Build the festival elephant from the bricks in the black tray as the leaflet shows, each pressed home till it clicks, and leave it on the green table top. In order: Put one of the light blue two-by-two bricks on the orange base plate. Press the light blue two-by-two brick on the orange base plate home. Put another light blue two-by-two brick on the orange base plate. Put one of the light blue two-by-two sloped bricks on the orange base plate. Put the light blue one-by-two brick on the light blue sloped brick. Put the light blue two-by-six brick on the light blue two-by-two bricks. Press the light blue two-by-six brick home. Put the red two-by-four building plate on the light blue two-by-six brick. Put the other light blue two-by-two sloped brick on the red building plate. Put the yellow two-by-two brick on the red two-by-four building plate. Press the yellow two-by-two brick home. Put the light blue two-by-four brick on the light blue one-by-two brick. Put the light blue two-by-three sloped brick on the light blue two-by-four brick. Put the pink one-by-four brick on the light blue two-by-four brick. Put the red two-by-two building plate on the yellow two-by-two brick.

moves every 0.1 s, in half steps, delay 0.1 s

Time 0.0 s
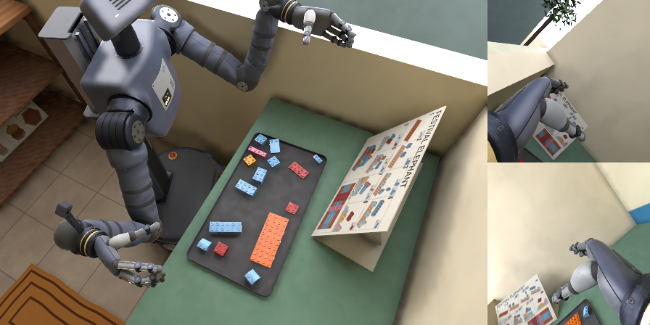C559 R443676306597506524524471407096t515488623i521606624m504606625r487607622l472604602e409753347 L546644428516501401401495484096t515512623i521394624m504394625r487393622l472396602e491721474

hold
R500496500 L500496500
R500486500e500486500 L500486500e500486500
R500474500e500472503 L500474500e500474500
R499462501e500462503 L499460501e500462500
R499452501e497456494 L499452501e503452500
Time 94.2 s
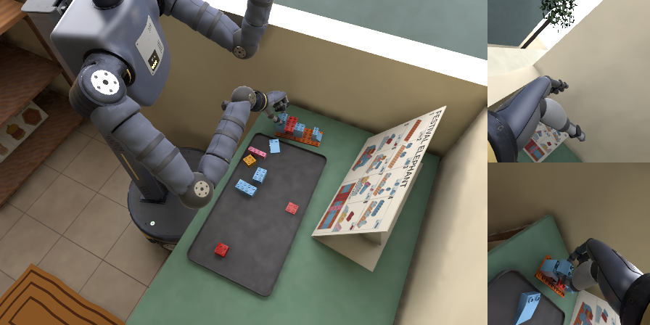C559 R521731436550585482534500594014t515527624i515567625m507545563r490543556l478542551e458695349 L546607428516501401401495484096t515512623i521394624m504394625r487393622l472396602e491683474

R501508499
R500508500
R500506500
R500504500
hold
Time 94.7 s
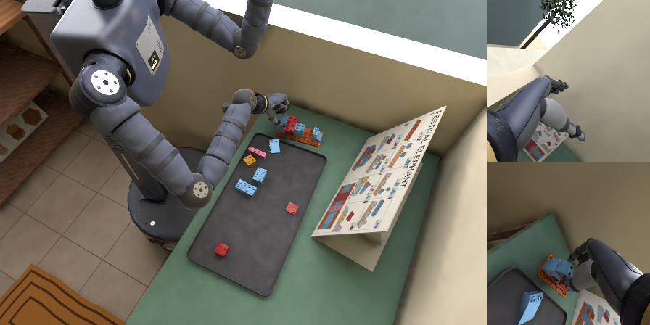C559 R521733436550585482534500594014t515527624i515567625m507545563r490543556l478542551e458695349 L546607428516501401401495484096t515512623i521394624m504394625r487393622l472396602e491683474

hold
R500506500
R500510500
R501516499
R503520497
R504522498
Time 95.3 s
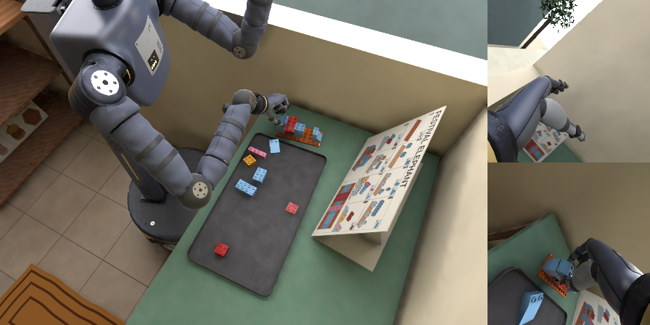C559 R521734436551584482534499594014t514527624i515567625m507545563r490543556l478542551e457696349 L546606428516501401401495484096t515512623i521394624m504394625r487393622l472396602e491683474

R506522497
hold
hold
hold
R503510497t503517495i503484495
R499498499t500501500i500500501
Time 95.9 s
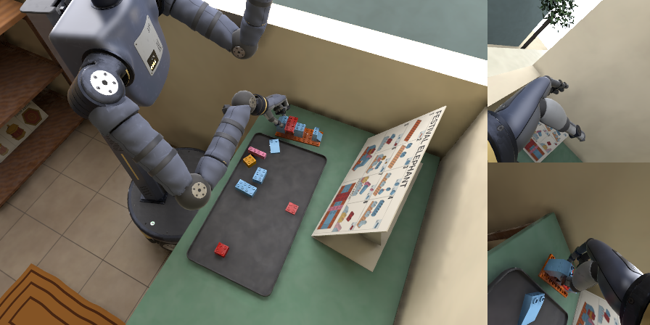C559 R521734436551584483534499594014t513527624i515567625m507545563r490543556l478542551e457696349 L545606428516501401401495484096t515512623i521394624m504394625r487393622l472396602e491683474

R499498499t500498500i500501500
Rt500497500i500502500
Rt500497499i500503499
R500498500t500491500i500507500m500499503r500499502l500499501
Rt501493500m500499506r500497503l500498504
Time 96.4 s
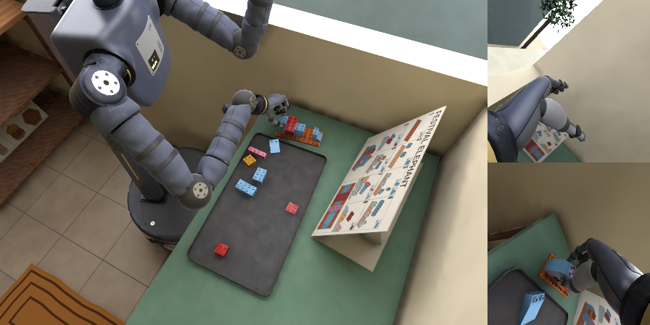C559 R520734436550585482534500594020t513523624i515571625m507545563r490543556l478542551e457696349 L546607428516501401401495484096t515512623i521394624m504394625r487393622l472396602e491683474

Rt501496500i500503500m500500507r500499505l500499503
R500498500m500500506r500499503l501499505
R500486500t501500500m500500506r500501505l501499504e510488495
R497474497500498500500r500499505l501499504
R484472482500488500500r500499505l500500502
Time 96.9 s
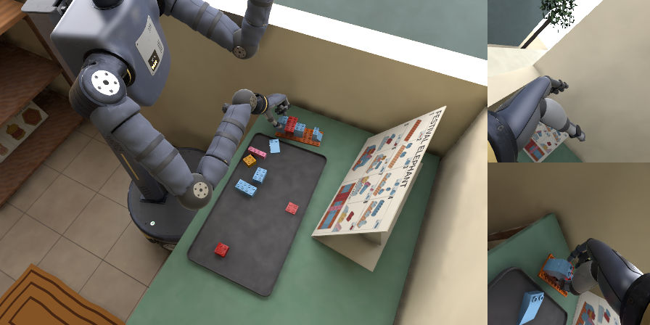C559 R521732436550585482534500594027t515518624i515575625m507544572r490541562l479539557e459694348 L546607428516501401401495484096t515512623i521394624m504394625r487393622l472396602e491683474

R472478466501478501500l500500502
R464486453501468501500
R461494451500464500500
R461500451499462501500
R461502451499460501500
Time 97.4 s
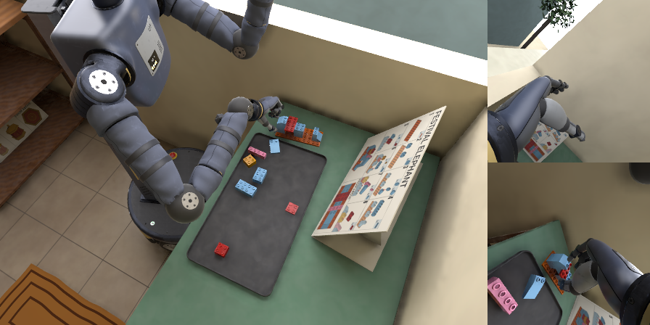C559 R512727426553585495510500600027t515517624i515575625m507544574r490540566l478539560e452683331 L546607427516501401401495484096t515512623i521394624m504394625r487393622l472396602e491683474

R463504452499460501500
R461506451501460501500
R462506449501462501500
R464508451500462500500
R464512453499460501500
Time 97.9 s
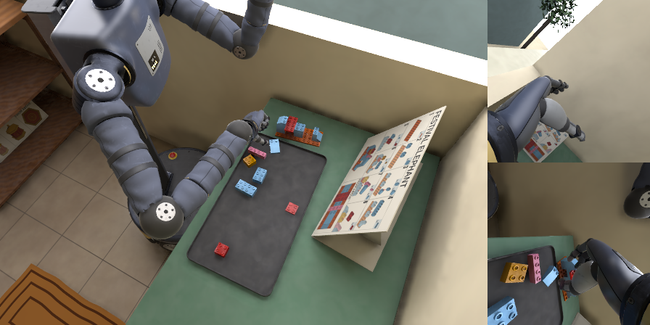C559 R502729413551585513474500597027t515517624i515575625m507544574r490540566l478539560e443670319 L546607428516501401401495484096t515512623i521394624m504394625r487393622l472396602e491683474

R465514452499460501500
R467516456500464503500
R470520462501468501500
R476524470500476500500
R485524478500484500500
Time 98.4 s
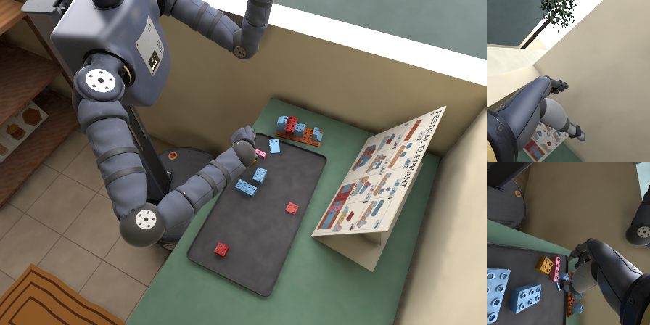C559 R493733403544585529445500583027t515517624i515575625m507544574r490540566l478539560e435669315 L546607428516501401401495484096t515512623i521394624m504394625r487393622l472396602e491683474

R493514490
R497506497
hold
hold
R500512500
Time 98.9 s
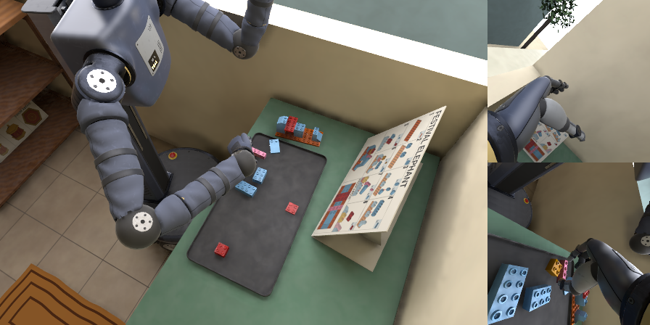C559 R491735401542585531441500581027t515517624i515575625m507544574r490540566l478539560e435670315 L546607428516501401401495484096t515512623i521394624m504394625r487393622l472396602e491683474

R500524500
R500530500
R500530500
R500524500
R500516500
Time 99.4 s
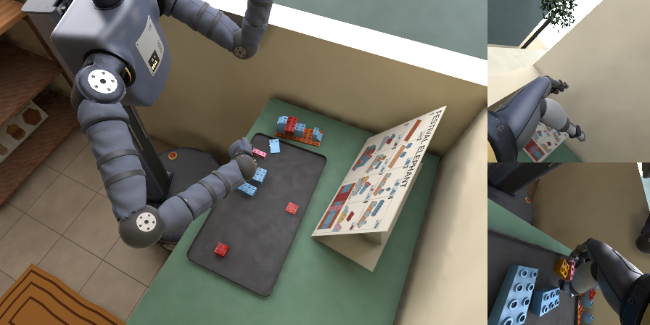C559 R492742401542585531441500581027t515517624i515575625m507544574r490540566l478539560e435673317 L546607428516501401401495484096t515512623i521394624m504394625r487393622l472396602e491683474

R500510500
hold
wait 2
Rt500505500i500496500
hold
Ri500496500
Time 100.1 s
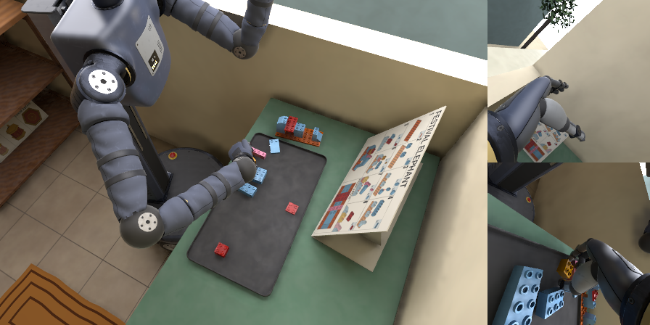C559 R492743401542585531441500581024t515519624i515573625m507544574r490540566l478539560e435673317 L546607428516501401401495484096t515512623i521394624m504394625r487393622l472396602e491683474

Rt500503500i500496500
Rt500503500i500496500
Ri500496500
Rt500503500i500496500
Rt500499500i501500500
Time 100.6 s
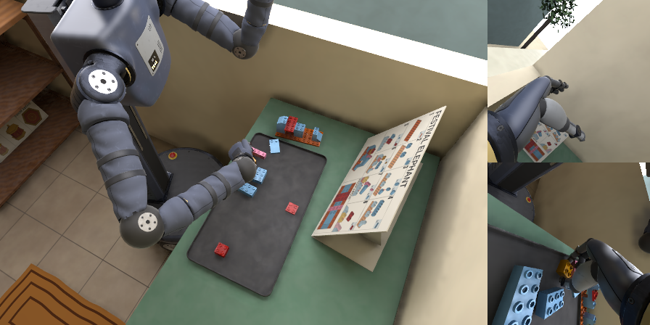C559 R492743401542585531441500581017t515524624i515568625m507544574r490540566l478539560e435673317 L546607428516501401401495484096t515512623i521394624m504394625r487393622l472396602e491683474

Rt501511498i502489497m499500499r500500499l501500499
Rt502523494i504478493m500500497r500500497l501500497
Rt503532489i504470488
Ri504471488m500500497r500500497l501500497
R500494500i501470487m500500497r500500497l501500497
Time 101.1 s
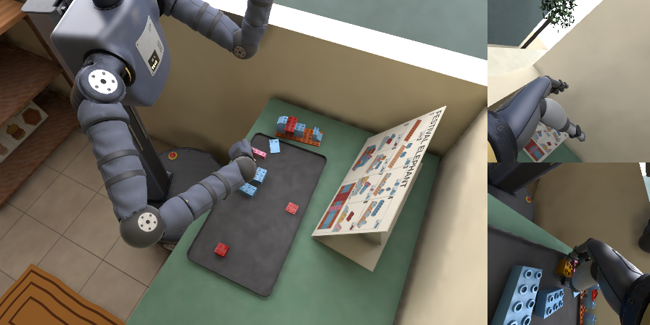C559 R492743401543585532441500581013t512527624i525565625m507544571r490540563l479539557e435673317 L546607428516501401401495484096t515512623i521394624m504394625r487393622l472396602e491683474

R499484499t508530489m500500497r500500497
R504466504499504499500t511530489m500500497r500500497l500500498
R512450511499514499500m500500497r500500497l500500498e504474493
R521448522500524500500
R531454531501532501500t508531488m500500497r500501497l500501498
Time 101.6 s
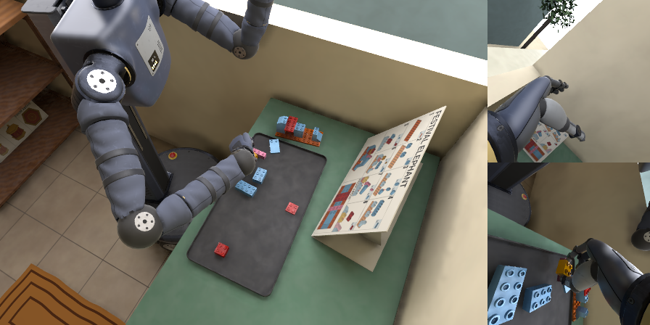C559 R494734403546585526449501586014t516526624i519566625m506544566r490540559l479539553e436669316 L546607428516501401401495484096t515512623i521394624m504394625r487393622l472396602e491683474

R538464538500534500500
R543472539500536500500
R546478542500536500500i501471488m500501498r499501499l500501499
R544480543500536500500
R546484545500536500500
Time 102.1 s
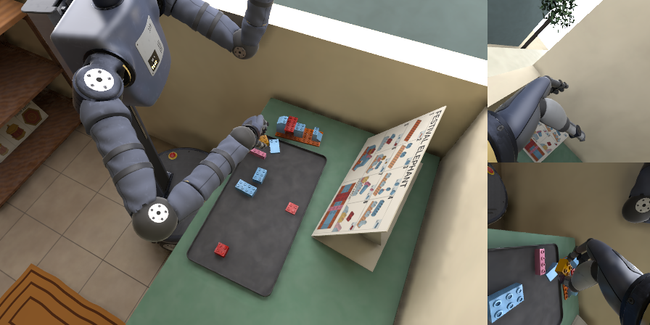C559 R506726413551585510479501598014t520526624i515566625m506545563r490541557l478541551e446669320 L546607428516501401401495484096t515512623i521394624m504394625r487393622l472396602e491683474

R546486545500536500500t501531488r500502499l500501499
R549490545500538500500
R549492545501538499500t499530488
R550494543501538499500
R550498543500536500500
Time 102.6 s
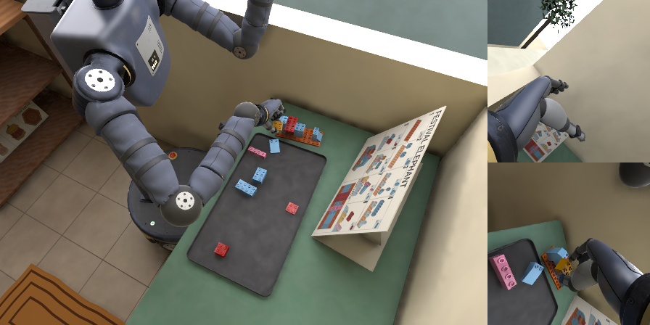C559 R519724424552585493513500599014t521527624i515566625m506545563r490543556l478542551e457678333 L546607428516501401401495484096t515512623i521394624m504394625r487393622l472396602e491683474

R547504543500534500500t498530489
R544510541500530500500
R534518531499522499500
R518528516
R506526505
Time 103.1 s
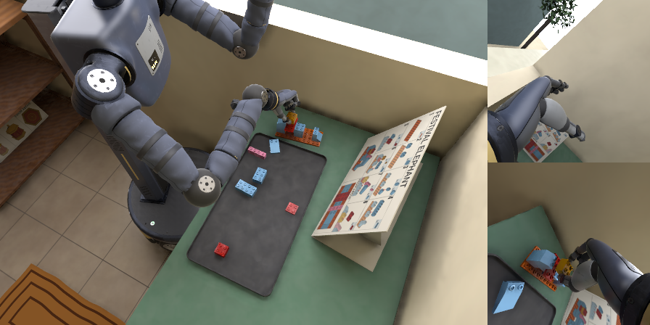C559 R529727433549585482534500594014t519527624i515566625m506545563r490543556l478542551e464686347 L546607428516501401401495484096t515512623i521394624m504394625r487393622l472396602e491683474

R501514499500500500500t499530489
hold
hold
hold
R497504500493494493500
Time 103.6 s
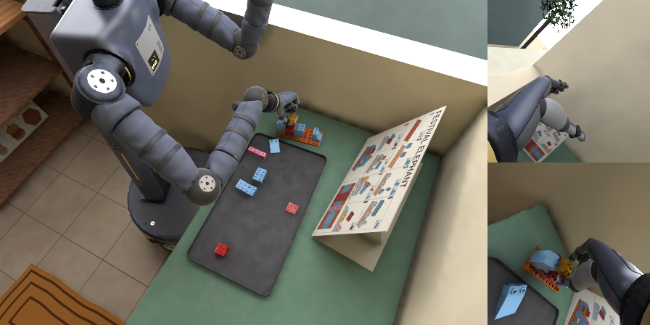C559 R529729433549585482534500594014t517527624i515567625m506545563r490543556l478542551e464687347 L546607428516501401401495484096t515512623i521394624m504394625r487393622l472396602e491683474

R494508500487486488500
R496508502487488491500
R499508501493494496500
R499508501t500530488
R500508500
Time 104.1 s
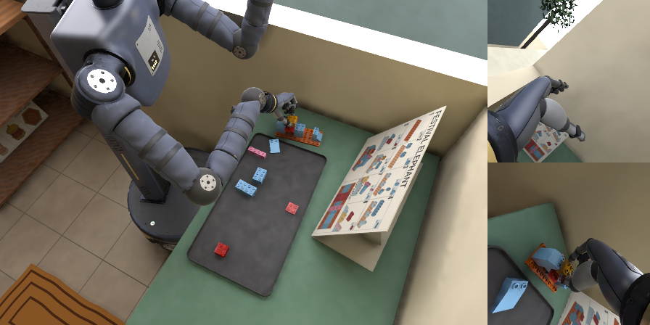C559 R528730433556580479527506596014t516527624i515567625m506545563r490543556l478542551e464687347 L546607428516501401401495484096t515512623i521394624m504394625r487393622l472396602e491683474

R499506499500500500500
hold
hold
R501508499
R501512499
R501516499
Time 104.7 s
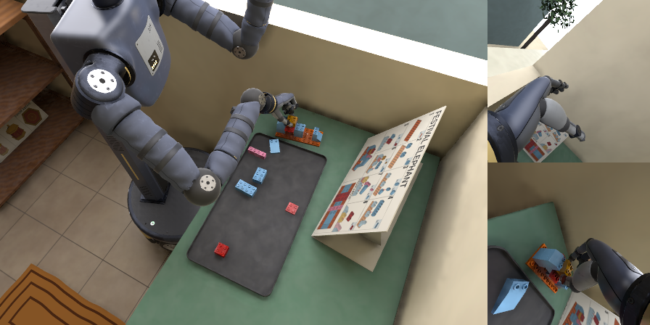C559 R528731433556580479527506596014t514527624i515567625m506545563r490543556l478542551e464687347 L546607428516501401401495484096t515512623i521394624m504394625r487393622l472396602e491683474

R503522497
R506524497
R507526495t506529489i506469487
hold
hold
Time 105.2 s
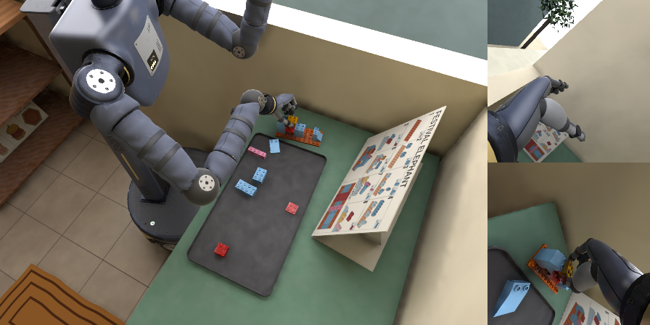C559 R528732433557580480527505596014t512526623i515566625m506545563r490543556l478542551e463688348 L545606428516501401401496484096t515512623i521394624m504394625r487393622l472396602e491683474

hold
R501516496504508501500
R500510497508516500500
R499510499506512500500
hold
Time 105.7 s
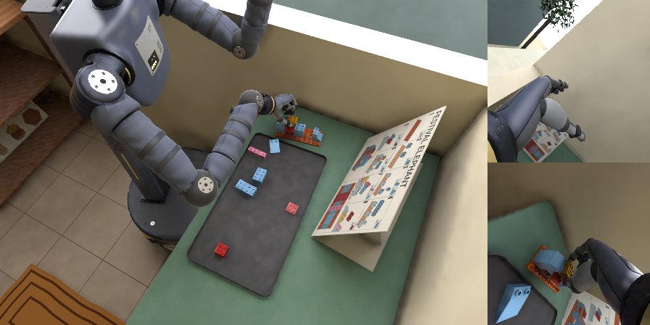C559 R528732433556580479534501594014t511526623i515566625m506545563r490543556l478542551e462691348 L546607428516501401401495484096t515512623i521394624m504394625r487393622l472396602e491683474

hold
hold
R501514496507502498500
R500520494513502495500e480512487
R501524493510502495500
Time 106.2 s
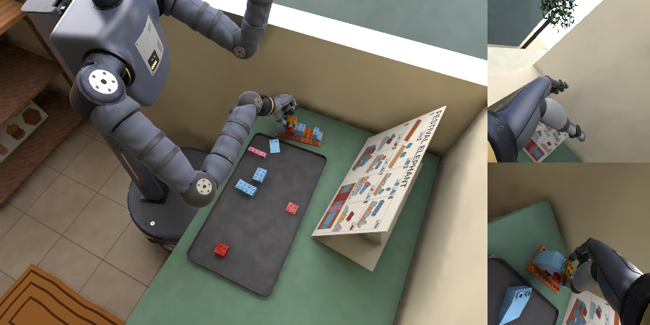C559 R528732433558579482535496594014t511526623i515566625m506545563r490543556l478542551e460692347 L546606428516501401401495484096t515512623i521394624m504394625r487393622l472396602e491683474

R501526493507502498500
R503526494
hold
hold
R503512494t505515496i503484495
R501500496t501500500i500499500
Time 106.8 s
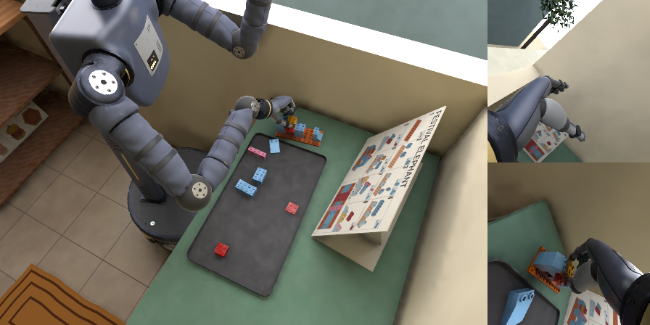C559 R528733433560578483536492593014t509527623i515566625m506545563r490543556l478542551e458693346 L545606428516501401401495484096t515512623i521394624m504394625r487393622l472396602e491683474

R503498497t500498500i500501500
Rt499497500i500502500
Rt499497500i500503500
Rt501493500i500506500m500499503r500499502l500499501
R500500500t504494501i500506500m500499507r500497503l501498505
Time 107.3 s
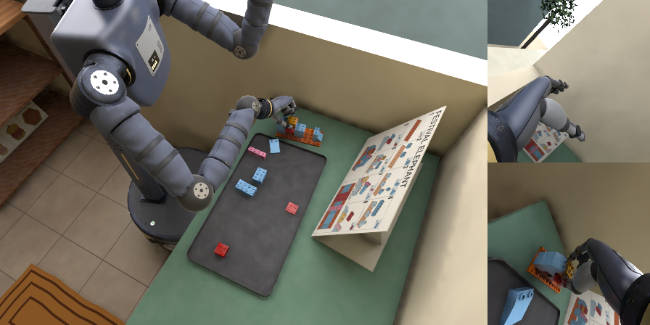C559 R528732433559579484536493593019t509523623i515570625m506545563r490543556l478542551e458692346 L546606428516501401401495484096t515512623i521394624m504394625r487393622l472396602e491683474

Rt505496501i500504500m500499509r500498506l500499504
R499496501t504499501r500499504l501498504
R500480500t503500501m500500505l500499504
R499464499r500501504l501499504
R492468485
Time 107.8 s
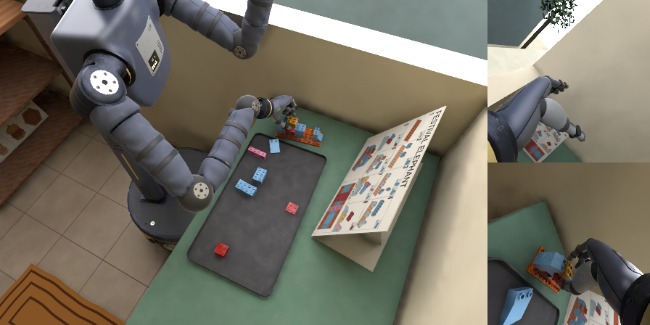C559 R528730433559579484536493593026t514518624i515575625m507543573r490541562l478539557e459691345 L546607428516501401401495484096t515512623i521394624m504394625r487393622l472396602e491683474

R487484469r500500502
R484496461r500500502l500500501
R484502464r500499501
R492508479
R498510493
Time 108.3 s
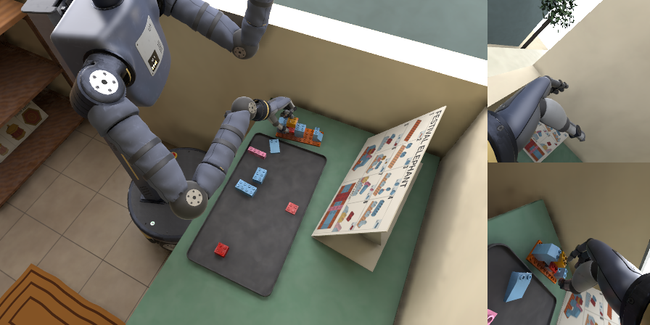C559 R525727425559579484536493593026t515518625i515575625m507543574r490541565l478539559e455689338 L546607427516501401401495484096t515512623i521394624m504394625r487393622l472396602e491683474

R504520501m500500501r500500501
R507526501
R506526500i501500500
R504522498
R500508497
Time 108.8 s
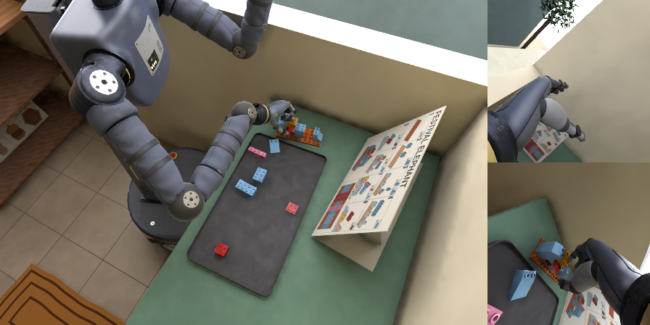C559 R525729425560578485535491593026t515518625i514574624m507543574r490540566l478539560e454690339 L545606428516501401401495484096t515512623i521394624m504394625r487393622l472396602e491683474

R496490496i502502501
R496472499i502501501
R497458500
R497468500i500499500
hold
